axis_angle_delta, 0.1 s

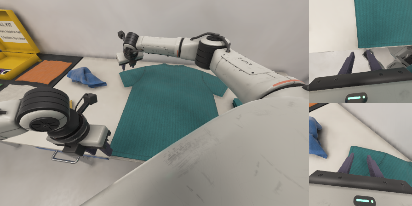R 745 -220 887, 62 -4 -78, -6 -100 0, 50. L 328 63 875, 0 1 -100, -58 -82 0, 46. Base. Head -32 52. Camera 134 -40 1293, 53 -33 -78, -52 -85 0

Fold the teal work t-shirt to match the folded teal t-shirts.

right position: 4.2 0.9 -2.3; rotation: 0.00 -0.99 -0.14 3.9
left position: 0.8 -3.1 -1.7; rotation: -0.04 -0.06 -1.00 3.5
base: 0.0 0.0 0.0
head: 0.1 0.0
